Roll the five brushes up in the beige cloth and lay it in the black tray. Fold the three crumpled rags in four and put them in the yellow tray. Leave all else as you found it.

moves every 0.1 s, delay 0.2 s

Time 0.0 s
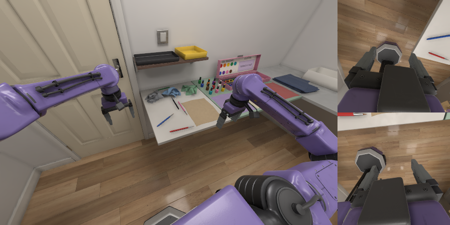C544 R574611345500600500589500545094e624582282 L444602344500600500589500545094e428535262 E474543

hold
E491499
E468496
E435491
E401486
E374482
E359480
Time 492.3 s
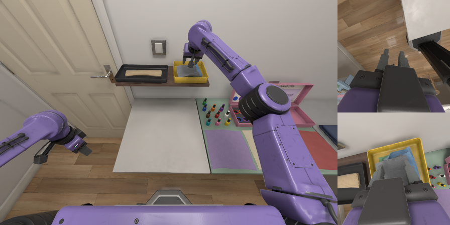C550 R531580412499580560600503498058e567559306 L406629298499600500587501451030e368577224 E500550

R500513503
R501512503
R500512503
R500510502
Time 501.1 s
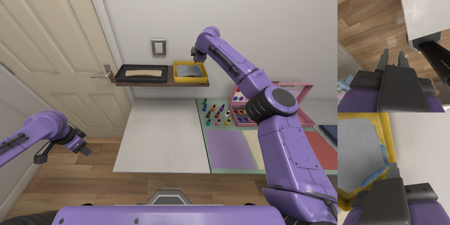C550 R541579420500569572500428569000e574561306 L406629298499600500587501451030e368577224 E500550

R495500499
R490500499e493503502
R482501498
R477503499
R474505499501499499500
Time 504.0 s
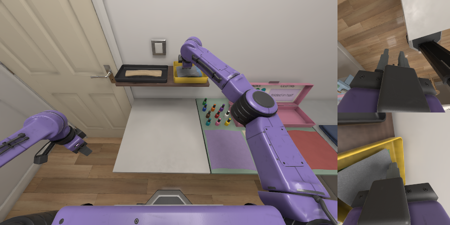C550 R525588420499569572499428569000e564564307 L406629298499600500587501451030e368577223 E500550

R517484475487500500500
R521490469485500500500
R524495465483500500500e521495497
R524499464483500500500
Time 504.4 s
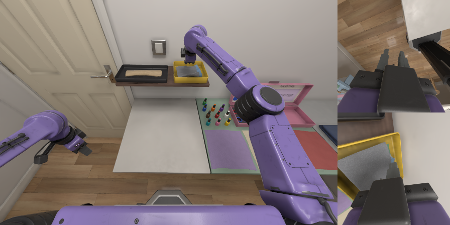C550 R528581414499576565499435576000e566560306 L406629298499600500587500451030e368577224 E500550

R523502466484500500500
R518504473486500500500
R513506480489500500500
R507505489493500500500
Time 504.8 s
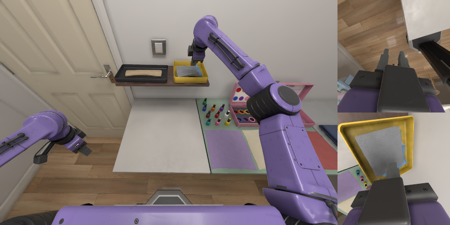C550 R536579402499587550498450587000e574558305 L406629298499600500587500451030e368577224 E500550

R503503495
hold
hold
hold
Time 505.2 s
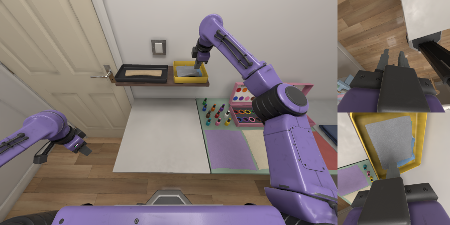C550 R539581397499591541498459591000e577558304 L406629298499600500587501451030e368577224 E500550

R501503499499501500500
R502506499498501500500
R502511498497501500500
R502514498496501500500
R501515498
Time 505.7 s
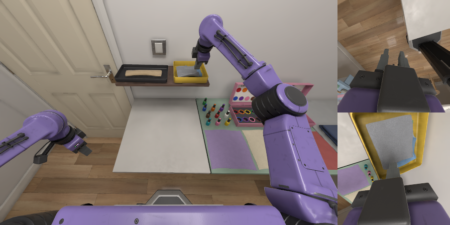C550 R540582397500592540499460592000e577558305 L406629298499600500587501451030e368577224 E500550

R501514498497500500500
R500512498497500500500
R500512498e500508502
R500511498498500500500
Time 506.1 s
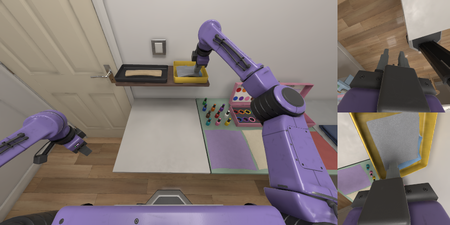C550 R540586396500593536500464593000e577559305 L406629298499600500587501451030e368577224 E500550

R500510498
R501509499
R500508499
R500507499
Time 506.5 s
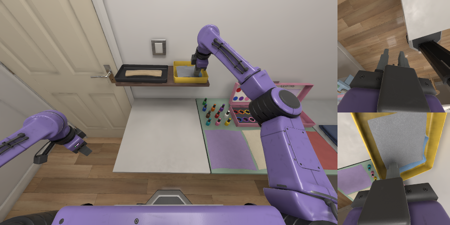C550 R540591396500594534500466594000e577562305 L406629298499600500587501451030e368577224 E500550

R500506500
R500504500
R500502500
R500497500
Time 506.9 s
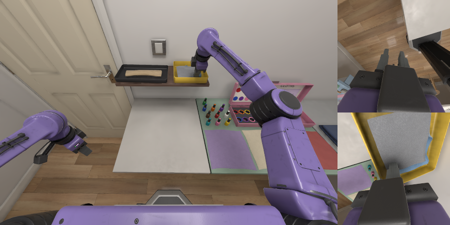C550 R540593395500594534500466594000e578563305 L406629298499600500587501451030e368577224 E500550

R500493500
R499487501
R497482501
R492479501
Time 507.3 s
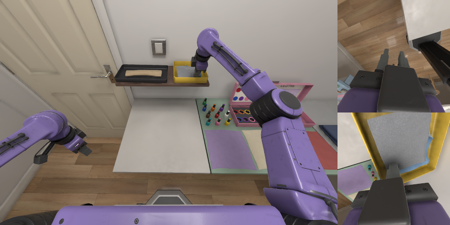C550 R540592395500594534500466594000e578562305 L406629298499600500587501451030e368577224 E500550

R487478500
R481483499
R478488499
R483494499
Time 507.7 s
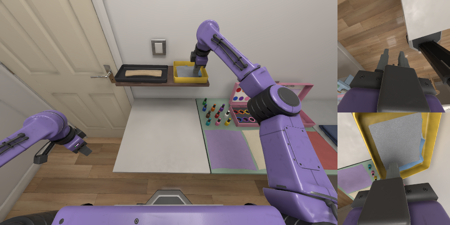C550 R538586396500594534500466594000e573559305 L406629298499600500587501451030e368577224 E500550

hold
hold
hold
hold
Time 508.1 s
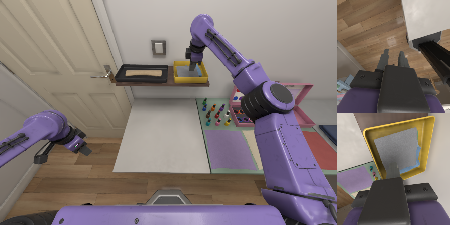C550 R532583395500594534500466594000e568556305 L406629298499600500587501451030e368577224 E500550

hold
R500495499500500500510 L500500500500500500508
R500489496500500500511e499498500 L500500500500500500516
R500482490
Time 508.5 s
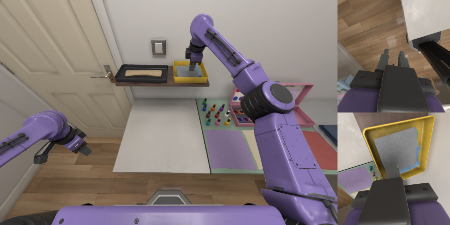C550 R532583395500594534500466594000e568556305 L406629298499600500587501451030e368577224 E500550

R500479483500500500517 L500500500500500500508
R502481473
R504487463498500500520 L500499499500500500508
R509494452496501500500e546498489
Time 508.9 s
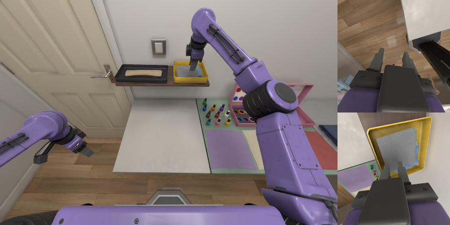C550 R532578393500594534500466594028e570555305 L406629298499600500587500451054e368577224 E500550

R513499445495502501518e550499485 L501499500500500500508
R516500440495502501500e551498481
R518501439494502501508e548496478 L500500500500500500508
R518505438494502501500e545497476
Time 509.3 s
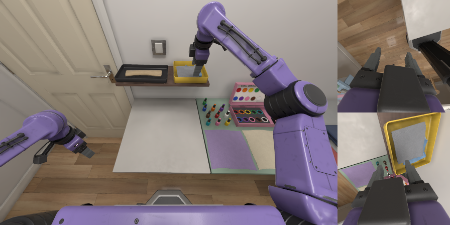C550 R534574378500595532501468595066e585554301 L406629298500600500587500451070e368577223 E500550

R517510439494503501508e542499474 L500500499500500500508
R516516440495503500500e540503473
R516521442495503500508 L500500500500500500509
R516526445495502500500
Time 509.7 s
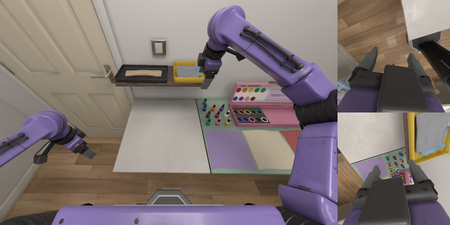C550 R540576357500596528504472596082e601553293 L406629298500600500587500451086e368577224 E500550

R516529448495502501504
R513528456
R510523466497501501500
R506514479497501500500
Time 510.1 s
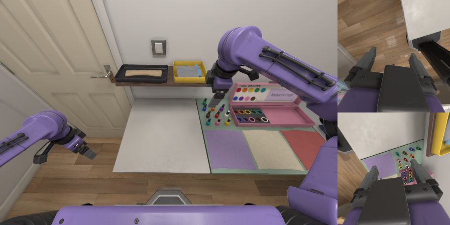C550 R546583338500597524507476597094e614555284 L406629298500600500587500451094e368577224 E500550

hold
hold
hold
hold
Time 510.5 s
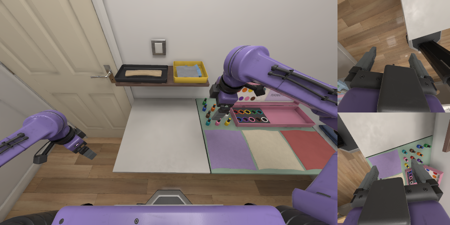C550 R549589329500598521508479597094e619557278 L406629298500600500587500451094e368577224 E500550

R500500500
hold
hold
hold
